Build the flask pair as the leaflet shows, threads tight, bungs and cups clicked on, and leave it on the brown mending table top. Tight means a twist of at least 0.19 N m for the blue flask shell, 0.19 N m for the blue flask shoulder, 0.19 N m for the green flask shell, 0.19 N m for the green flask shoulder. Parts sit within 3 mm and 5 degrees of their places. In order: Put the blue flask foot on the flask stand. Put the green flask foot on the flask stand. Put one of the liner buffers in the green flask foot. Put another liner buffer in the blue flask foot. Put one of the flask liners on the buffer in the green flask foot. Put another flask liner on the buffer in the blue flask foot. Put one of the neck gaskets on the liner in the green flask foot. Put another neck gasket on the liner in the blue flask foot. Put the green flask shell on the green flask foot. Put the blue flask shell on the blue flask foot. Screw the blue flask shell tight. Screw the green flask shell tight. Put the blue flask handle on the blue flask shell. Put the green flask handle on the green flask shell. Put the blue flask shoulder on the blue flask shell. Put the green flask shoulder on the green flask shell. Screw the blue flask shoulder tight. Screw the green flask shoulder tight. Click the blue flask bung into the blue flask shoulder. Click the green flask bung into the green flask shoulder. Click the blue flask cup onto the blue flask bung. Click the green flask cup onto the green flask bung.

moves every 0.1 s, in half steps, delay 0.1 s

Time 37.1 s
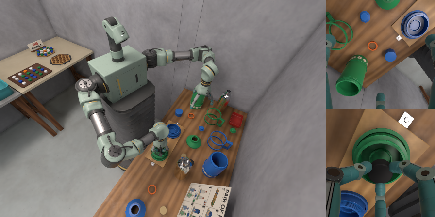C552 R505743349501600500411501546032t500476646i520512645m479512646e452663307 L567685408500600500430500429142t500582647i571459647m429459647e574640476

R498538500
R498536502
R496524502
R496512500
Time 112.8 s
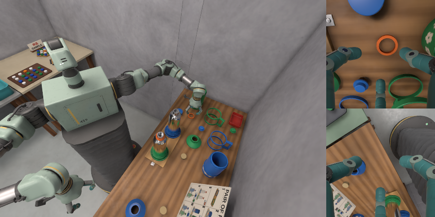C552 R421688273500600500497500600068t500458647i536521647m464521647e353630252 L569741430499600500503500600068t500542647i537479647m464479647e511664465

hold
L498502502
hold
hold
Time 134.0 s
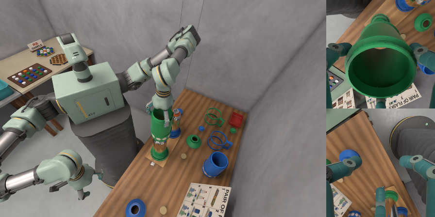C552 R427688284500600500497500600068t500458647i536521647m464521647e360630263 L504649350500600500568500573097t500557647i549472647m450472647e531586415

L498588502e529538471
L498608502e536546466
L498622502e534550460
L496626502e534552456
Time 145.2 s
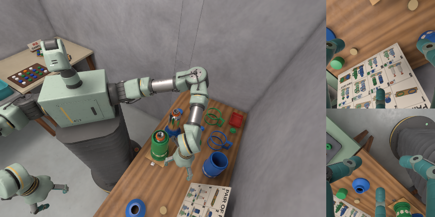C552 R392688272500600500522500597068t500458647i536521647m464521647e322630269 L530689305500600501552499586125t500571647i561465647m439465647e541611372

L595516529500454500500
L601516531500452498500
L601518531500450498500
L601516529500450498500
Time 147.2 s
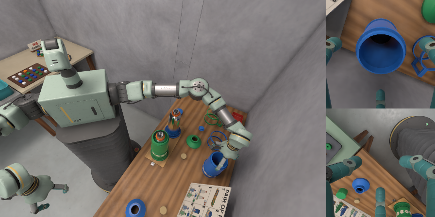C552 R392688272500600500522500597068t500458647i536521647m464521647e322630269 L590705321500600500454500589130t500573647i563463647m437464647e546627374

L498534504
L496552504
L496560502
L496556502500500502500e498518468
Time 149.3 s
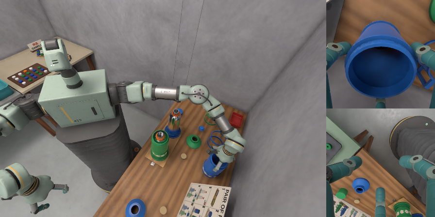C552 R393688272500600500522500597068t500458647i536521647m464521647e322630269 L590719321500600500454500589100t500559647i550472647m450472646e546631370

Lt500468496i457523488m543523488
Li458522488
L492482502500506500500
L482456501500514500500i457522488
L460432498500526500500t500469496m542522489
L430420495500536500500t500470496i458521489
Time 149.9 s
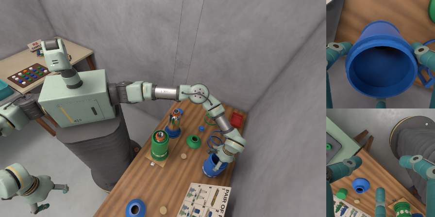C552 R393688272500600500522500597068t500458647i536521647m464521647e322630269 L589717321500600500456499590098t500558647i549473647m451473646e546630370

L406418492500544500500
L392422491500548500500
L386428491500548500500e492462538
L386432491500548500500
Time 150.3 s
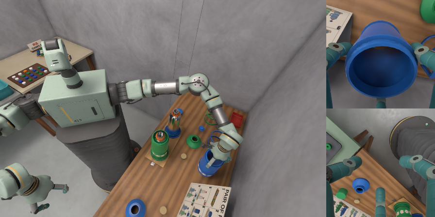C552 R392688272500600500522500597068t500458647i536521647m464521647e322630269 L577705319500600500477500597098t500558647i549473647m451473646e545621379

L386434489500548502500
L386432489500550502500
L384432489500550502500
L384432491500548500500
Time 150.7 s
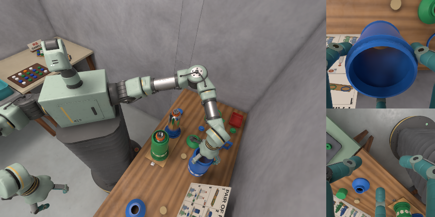C552 R393688272500600500522500597068t500458647i536521647m464521647e322630269 L559695317500600500505500600098t500558647i549473647m451473646e543615384

L384432491500548500500
L384432491500548500500
L386432489500550502500
L386432489500550502500
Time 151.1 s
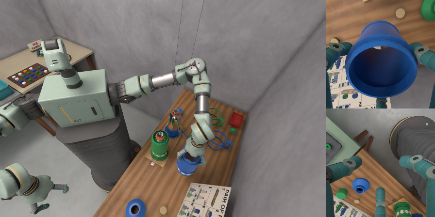C552 R393688272500600500522500597068t500458647i536521647m464521647e322630269 L540684315500600500532500595098t500558647i549473647m451473646e540607384

L386432489500550502500e473450471
L386432491500548500500e472450467
L384432491500548500500
L384434491500548500500
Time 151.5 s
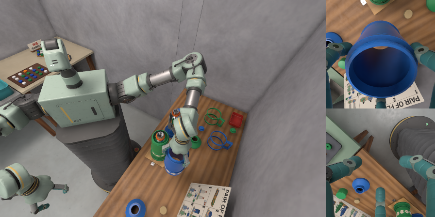C552 R393688272500600500522500597068t500458647i536521647m464521647e322630269 L522674313500600500557500582098t500558647i549473647m451473646e536599381

L384434489500550500500
L386434489500550502500
L386432489500550502500
L386434489500548502500e450452454
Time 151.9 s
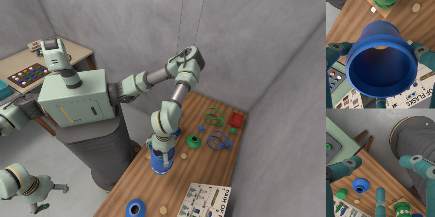C552 R393688272500600500522500597068t500458647i536521647m464521647e322630269 L504663311501600500577500563098t500558647i549473647m451473646e529589375

L386434489500548500500e448452453
L386434489500548500500e454464448
L396438491500546500500e460474448
L410448494500538502500e470486453
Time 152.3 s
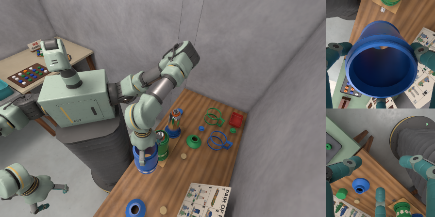C552 R392688272500600500522500597068t500458647i536521647m464521647e322630269 L485653309501600500592499540098t500558647i549473647m451473646e521581368

L438462497500528502500t500471496i458520489m542521489e482494463
L464478498
L486488501
hold
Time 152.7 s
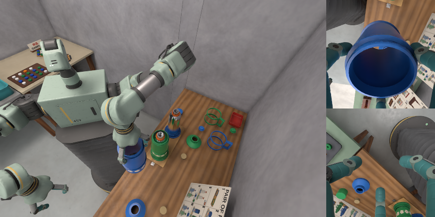C552 R392688272500600500522500597068t500458647i536521647m464521647e322630269 L473646307500600500598500522098t500558647i549473647m451472646e517579362

hold
hold
hold
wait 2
L502498502
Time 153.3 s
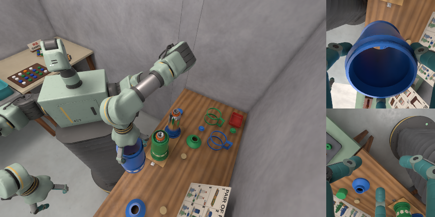C552 R392688272500600500522500597068t500458647i536521647m464521647e322630269 L473646307500600500598500522098t500558647i549473647m451472646e517579362

hold
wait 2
L498496504
hold
B500501501
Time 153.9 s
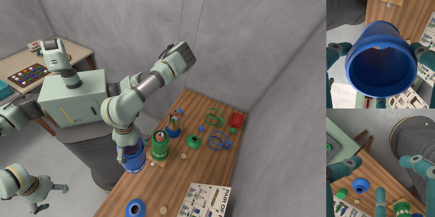C552 R392688272500600500522500597068t500458647i536521647m464521647e322630269 L473646307500600500598500522098t500558647i549473647m451472646e517579362

B496506510
B490515527
B482525546
B477532559
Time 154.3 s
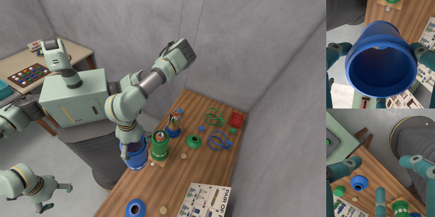C552 R399689274500600501518499598068t500458647i536521647m464520647e328630269 L477646313501600501597499526098t500558647i549472647m451472646e520579368

B474535565
B476534563
B480529552
B487519535
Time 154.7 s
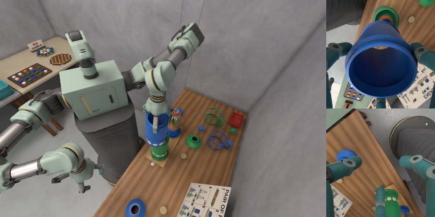C552 R430688292499600500500500600068t500458647i536521647m464521647e358630271 L501646344499600499590501543098t500558647i549472647m451472646e530579402

B493509517
B497508515
B496518528
B492531547
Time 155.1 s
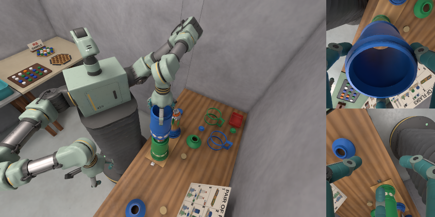C552 R436689295500600501494499600068t500458647i536521647m464521647e369630273 L504646351500600500588499548098t500558647i549472647m451472646e532578414

B489540559
B488543564
B489541561
B491534550
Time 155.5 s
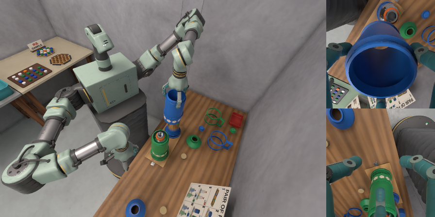C552 R467688314499600500478500597068t500458647i536521647m464521647e401630279 L525647381499600499578501562098t500558647i549472647m451472646e539580446

B494522533
hold
Lm543520489
hold
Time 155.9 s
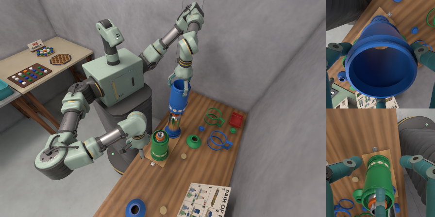C552 R478688323499600500470500595068t500458647i536521647m464521647e418630285 L529646395500600500573500568098t500558647i549472647m451472646e540578462

hold
hold
hold
hold
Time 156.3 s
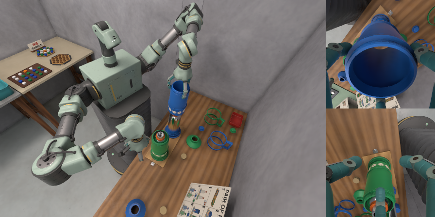C552 R478689322500600500470500595068t500458647i536521647m464521647e419630285 L529646393500600500573500568098t500557647i549472647m451472646e540579463

hold
hold
hold
hold
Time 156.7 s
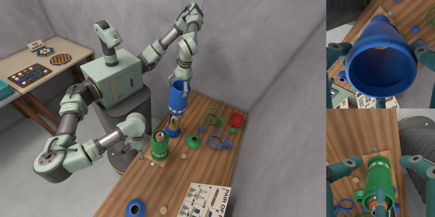C552 R478688323500600500470500595068t500458647i536521647m464521647e419630285 L530646394500600500573500568098t500557647i549472647m451472646e540579463

hold
hold
L498506502
L496516498t500471496i457520488m543521489
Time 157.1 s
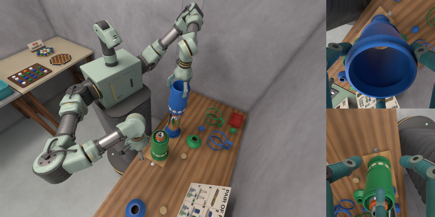C552 R478688323500600500470500595068t500458647i536521647m464521647e419630285 L530646394500600500573500568098t500557647i549472647m451472646e540579463

L494516498
hold
hold
L498498502500502500500
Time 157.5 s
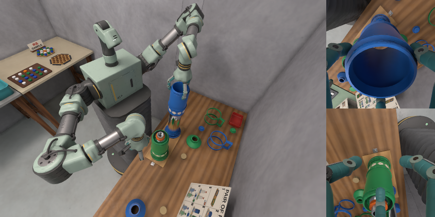C552 R478688322500600500470500595068t500458647i536521647m464521647e419630285 L529649393500600500573500568098t500557647i549472647m451472646e541580462

hold
hold
Li456521488m544521488
L496498500500500498500
L494498496502500498500e507504484
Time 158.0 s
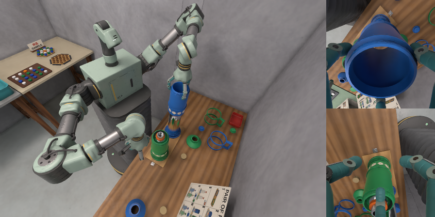C552 R478688323500600500470500595068t500458647i536521647m464521647e419630285 L529649393500600500574500567098t500557647i549472647m451472646e541580462

L492514496e519516479
L494538496502500498500e531530475
L496572500e539538476
L498600502e541544470
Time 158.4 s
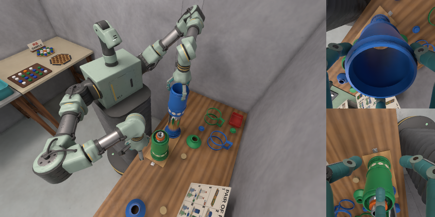C552 R477688323500600500470500595068t500458647i536521647m464521647e419630285 L529651393501600501574499567098t500557647i549472647m451472646e543581460

L498618502e544548466
L498626504e544552460
L498626502e542556454
L496626502e542560450
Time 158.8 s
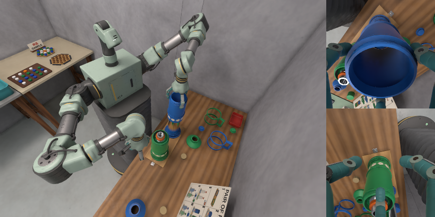C552 R478688323500600500470500595068t500458647i536521647m464521647e419630285 L529669392501600501574498567098t500557647i549472647m451472646e550589455

L496626502
L496626502
L498614504
L498594502
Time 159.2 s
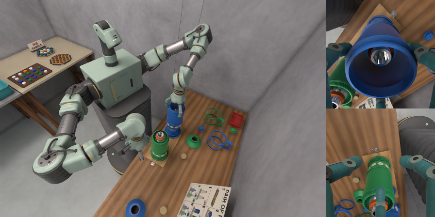C552 R478688323500600500470500595068t500458647i536521647m464521647e419630285 L529691392501600501574498567098t500557647i549472647m451472646e556598447

L496564502
L496534502
L496512502
hold
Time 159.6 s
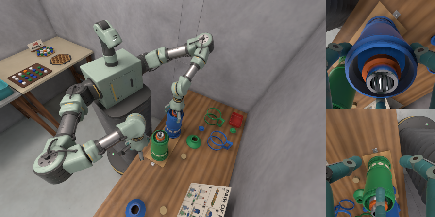C552 R478688323500600500470500595068t500458647i536521647m464521647e419630285 L529704392501600501574498567098t500557647i549472647m451472646e560606441

hold
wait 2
L500498502
L500500502
L500504502
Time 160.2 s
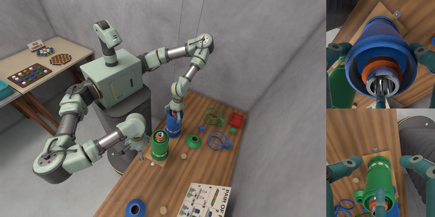C552 R478688323500600500470500595068t500458647i536521647m464521647e419630285 L529705393501600501574498567098t500557647i549472647m451472646e560606441

L500506502
L498508502
L498508502
L498506502
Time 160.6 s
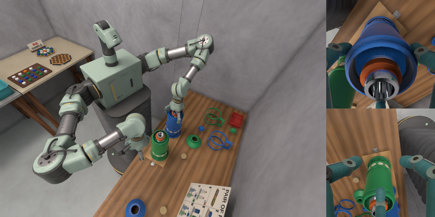C552 R478688323500600500470500595068t500458647i536521647m464521647e419630285 L529706393501600501574498567098t500557647i549472647m451472646e560607440

L498504502
hold
hold
R504496506500474500500t500496500i503502500m497502500
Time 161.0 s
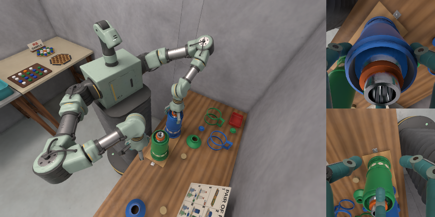C552 R478688323500600500470500595068t500458647i536521647m464521647e419630285 L529707393501600501574498567098t500557647i549472647m451472646e560608440

R511494513500448500500t500487500i511506500m489507500
R517494519500426500500t500480500i517510500m483511500
R517494521500418500500t500476500i522513500m478513500
R517492521500416498500t500482500
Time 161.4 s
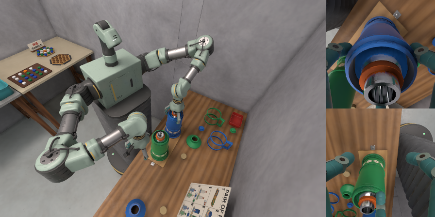C552 R479688324499600500445500584098t500442647i549528648m451529647e421628285 L529707393501600501574498567098t500557647i549472647m451472646e560608440

R517492521500416498500
R517492521500416498500i503502499
R517492521500418500500
R517492519500418500500
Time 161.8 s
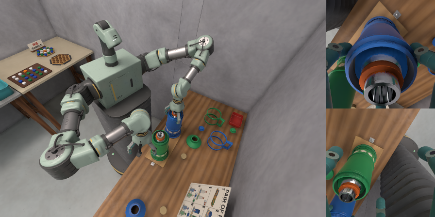C552 R483687328500600500413500549126t500428647i561536647m439535647e425625287 L529707393501600501574498567098t500557647i549472647m451472646e560608440

R517494521500418500500
R517494519500416500500
R517492521500416500500
R517492521500416500500
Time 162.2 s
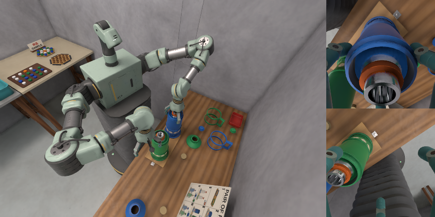C552 R486686331500600500400500504127t500428647i562536647m439536647e429622289 L529707393501600501574498567098t500557647i549472647m451472646e560608440

R517492521500418500500
R517494521502418498500
R517492519502418498500
R517492519500416498500
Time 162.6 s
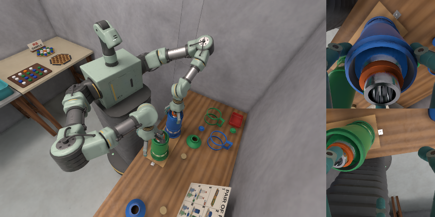C552 R489685334500600500409500459127t500428647i562536647m439536647e433619291 L529707393501600501574499567098t500557647i549472647m451472646e560608440

R517492519500416500500
R517494521500416500500
R517494521500418500500
R517494521500418500500
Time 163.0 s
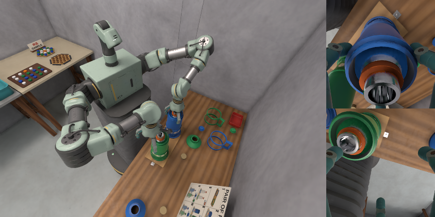C552 R492685337500600500438500422127t500428647i562536647m439536647e437617294 L529707393501600501574498567098t500557647i549472647m451472646e560608440

R517492521500418500500
R517492519500416500500
R517492521500416498500
R517492519500416498500
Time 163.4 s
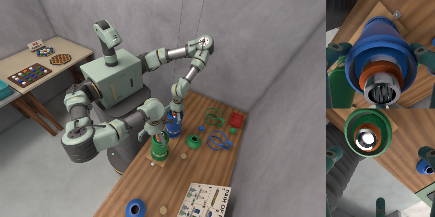C552 R495684340499600500480500402127t500428647i562536647m439536647e441615296 L529707393501600501574499567098t500557647i549472647m451472646e560608440

R517492521500416500500
R517492519500418500500
R515494521500418500500
R515494521502418500500
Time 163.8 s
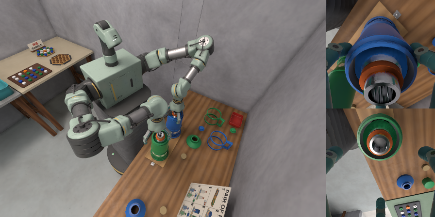C552 R499683343500600500527500404127t500428647i562536647m439536647e445612299 L529707393501600501574499567098t500557647i549472647m451472646e560608440

R517496519500416500500
R517496519500416500500
R517498519500416500500
R515502519500418500500
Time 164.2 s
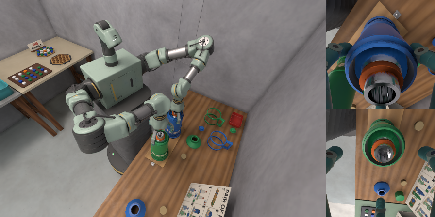C552 R502683346499600500568500427127t500428647i562536647m439536647e448611302 L529707393501600501574499567098t500557647i549472647m451472646e560608440

R513508517500418498500
R509514514500416498500
R506518510500420500500 Li456520488m545521488
R502514506500442500500
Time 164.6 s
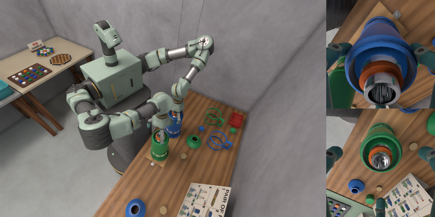C552 R504684349500600500594500466127t500428647i562536647m439536647e451610305 L529707393501600501574499567098t500557647i549472647m451472646e560608440

R500508502
hold
hold
hold
